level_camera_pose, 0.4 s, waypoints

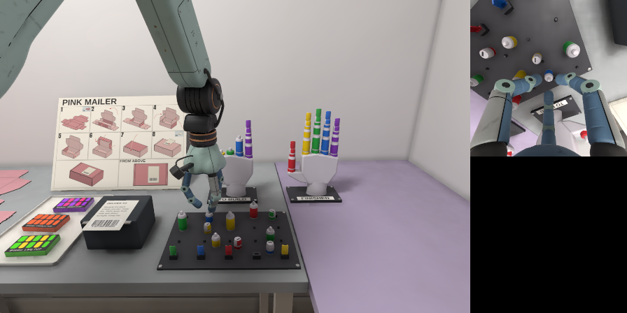R -74 339 582, 0 100 1, -47 -1 88, 27, tips 0 -21 146, 19 11 146, -19 11 147. Base. Camera 400, -1 36 93, 100 3 0
R482585395500600501453499588027t500500500i500500500m500500500 B500500500

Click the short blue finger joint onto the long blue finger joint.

R482592396500600501453499588027i500499500
